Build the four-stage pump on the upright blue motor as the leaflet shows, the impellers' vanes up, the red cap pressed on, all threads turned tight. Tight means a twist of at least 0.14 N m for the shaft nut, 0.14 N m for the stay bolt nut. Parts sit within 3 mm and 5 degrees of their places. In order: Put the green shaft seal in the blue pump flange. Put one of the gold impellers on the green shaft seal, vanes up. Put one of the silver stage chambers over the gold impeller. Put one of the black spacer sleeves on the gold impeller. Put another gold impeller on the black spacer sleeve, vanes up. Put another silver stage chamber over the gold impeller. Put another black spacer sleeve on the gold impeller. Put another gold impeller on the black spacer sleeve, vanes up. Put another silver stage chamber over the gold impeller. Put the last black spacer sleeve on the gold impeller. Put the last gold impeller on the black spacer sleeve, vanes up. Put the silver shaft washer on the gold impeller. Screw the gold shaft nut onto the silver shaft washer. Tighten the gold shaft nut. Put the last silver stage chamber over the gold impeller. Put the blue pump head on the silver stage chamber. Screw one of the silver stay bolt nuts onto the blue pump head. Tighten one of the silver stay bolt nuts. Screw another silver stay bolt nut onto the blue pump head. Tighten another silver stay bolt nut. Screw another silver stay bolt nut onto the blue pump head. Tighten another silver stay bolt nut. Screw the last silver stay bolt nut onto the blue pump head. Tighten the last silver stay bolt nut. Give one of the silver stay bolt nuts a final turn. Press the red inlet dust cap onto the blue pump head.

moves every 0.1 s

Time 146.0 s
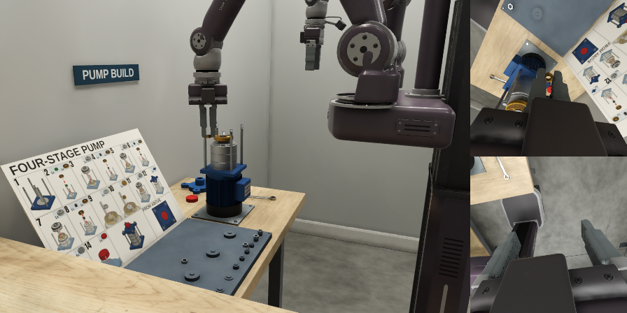C514 R568508575500600500537500593094e606414530 L485545485500600499401499485012e527437464

L516481549501475500500
L516488551500475500500
L515495548500480499500
L512498541501486499500
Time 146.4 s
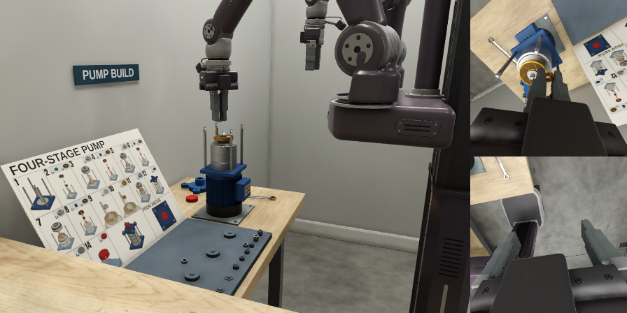C514 R568508575500600500537500593094e606414530 L491539506500600499412499453012e531437474

L508503527501492500500
L505507514
hold
L501502500
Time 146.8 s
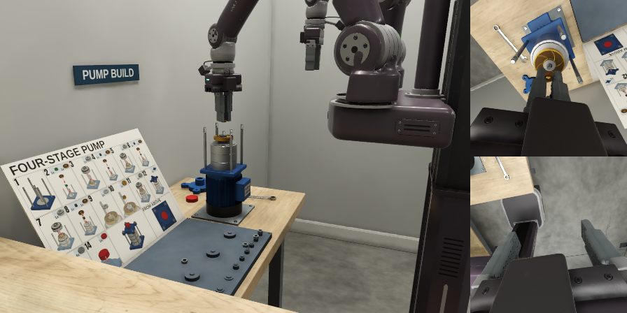C514 R568508575500600500537500593094e606414530 L493542514500600500415500447012e531440478

hold
hold
hold
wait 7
L500505498
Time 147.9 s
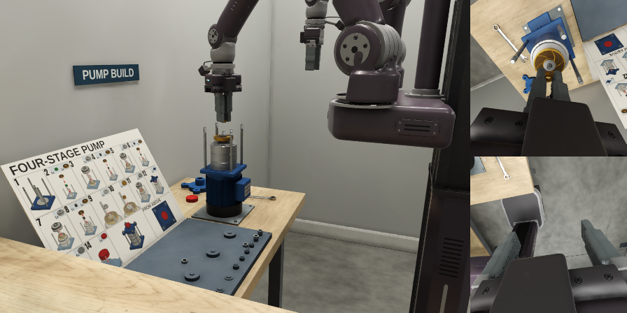C514 R568508575500600500537500593094e606414530 L493542514500600500415500447012e531440478

L500512498
L500515498
L500514498
L501511498
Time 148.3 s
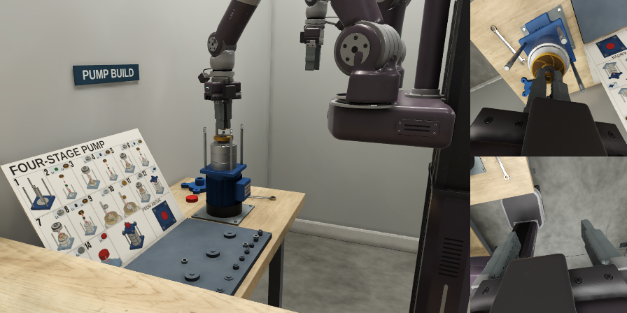C514 R568508575500600500537500593094e606414530 L492548514500600500415500447012e529443480

L501508499
L501506498
hold
hold
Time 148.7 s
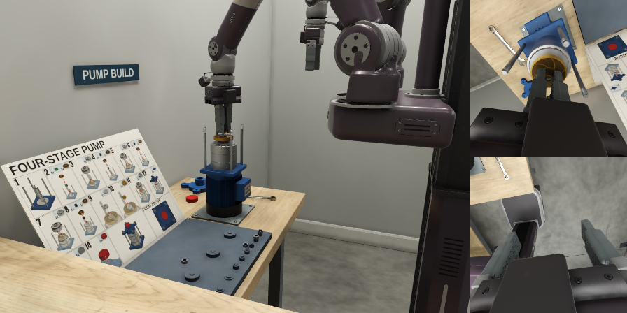C514 R568508576500600500537500593094e606414530 L493550514500600500415500447012e528444480

L500500498500512500500
L500500498500526500500
L500500498500539500500
L500500498500548500500
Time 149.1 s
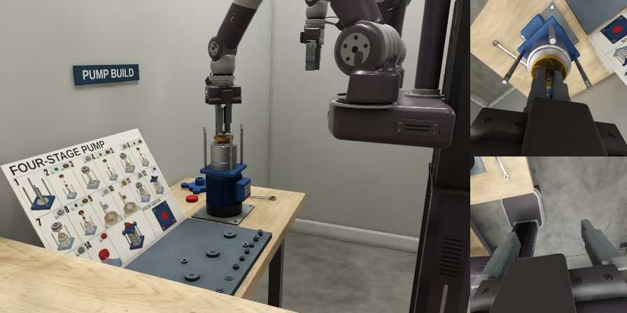C514 R568508575500600500537500593094e606414530 L493550514500600500405500470012e528444480

L500500498501553500500
L500500498501554500500
L500500498500554500500
L501500498500554500500
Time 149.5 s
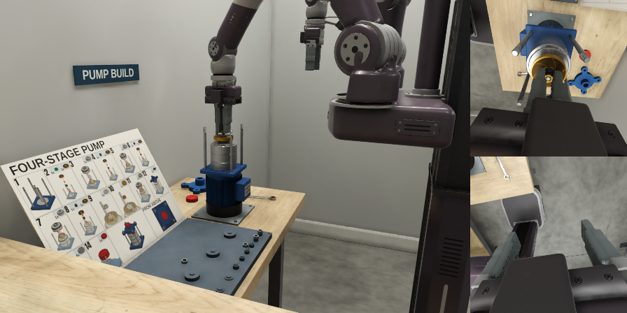C514 R568508575500600500537500593094e606414530 L493550514500600500416500554012e528444480

L501500498500554500500
L501500498500554500500
L501500498500554500500
L501500498500553499500
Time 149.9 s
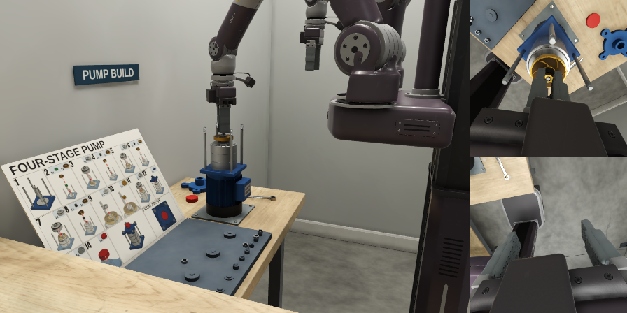C514 R568508575500600500537500593094e606414530 L493550514499600500470500595012e528444480

L501500498500553499500
L501500498500553500500
L501500498500554500500
L501500498500554500500
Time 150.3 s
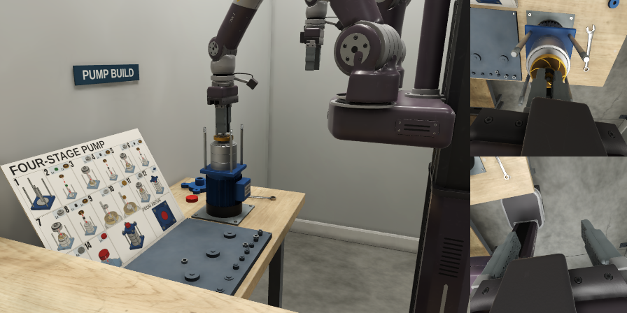C514 R568508576500600500537500593094e606414530 L493550514500600500556500583012e528444480

L501500498501553500500
L501500498501553500500
L501500498500553500500
L501500498500553500500
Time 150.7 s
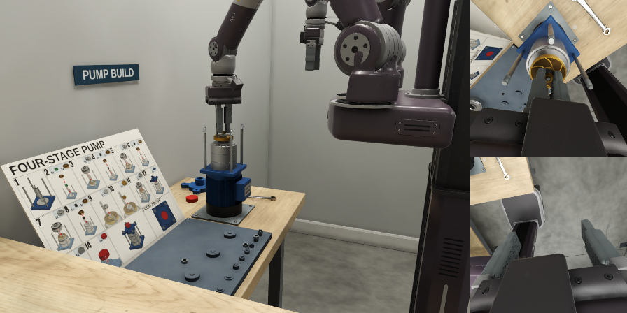C514 R568508575500600500537500593094e606414530 L493550514500600500598500518012e528444480

L500500498500553500500
L500500498500554500500
L500500498500554500500
L500500498500553500500
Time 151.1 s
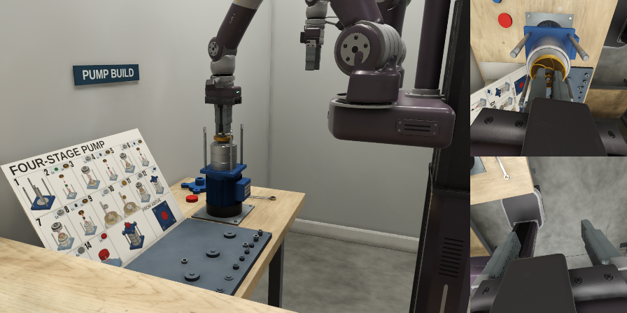C514 R568508575500600500537500593094e606414530 L493550514500600500587500451012e528444480

L500500498500553500500
L500500498501553500500
L500500498501553500500
L500499498500553500500
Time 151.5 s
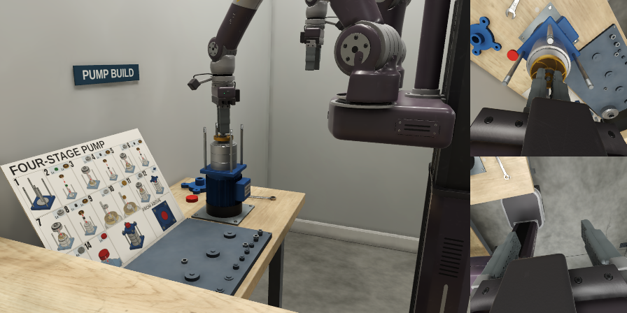C514 R568508575500600500537500593094e606414530 L493550514500600500516500401012e528444480

L500499498500554500500
L500499498501550500500
L500499498500531500500
L500499498500511500500
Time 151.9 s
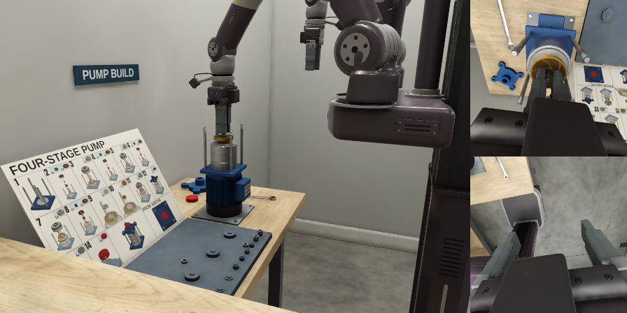C514 R568508576500600500537500593094e606414530 L493550514500600500452500412012e528444480

hold
hold
L500499498500499500510
L500499498500496500508
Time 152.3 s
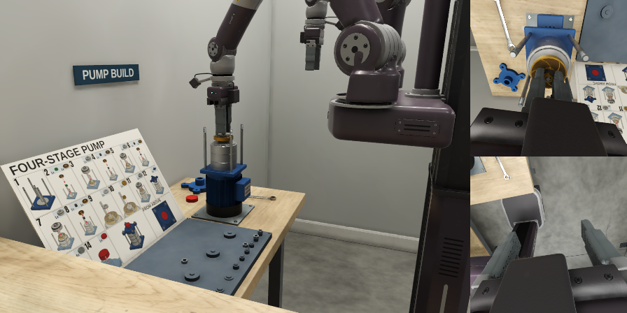C514 R568508576500600500537500593094e606414530 L493550514501600500451500413022e528444480

L500499499500487501500
L501499499500476501500
L501499499500462500500
L501499499500450500500
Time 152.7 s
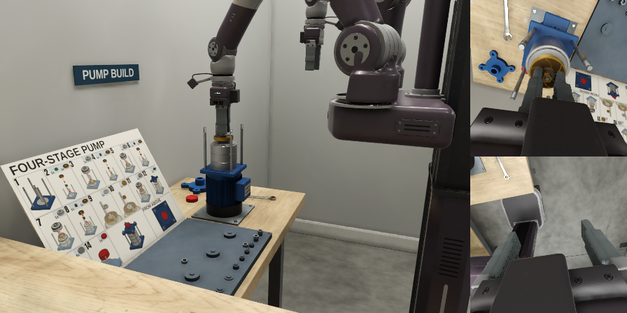C514 R568508575500600500537500593094e606414530 L493550514500600500484500401020e528444480

L501499499500445500500
L501499499499444500500
L500499499499444500500
L500499500500444500500
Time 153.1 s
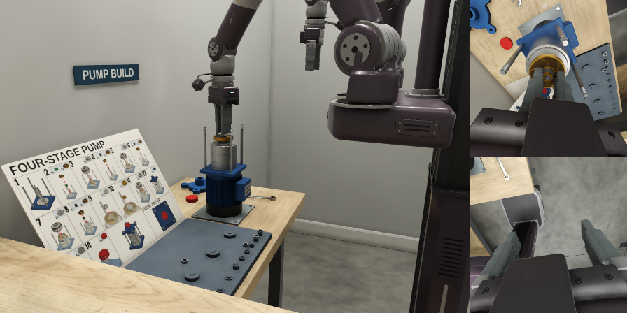C514 R568508575500600500537500593094e606414530 L493550514500600500562500421020e528444480

L501499499500444500500
L501499499499444500500
L501499499499444500500
L501500499499444500500
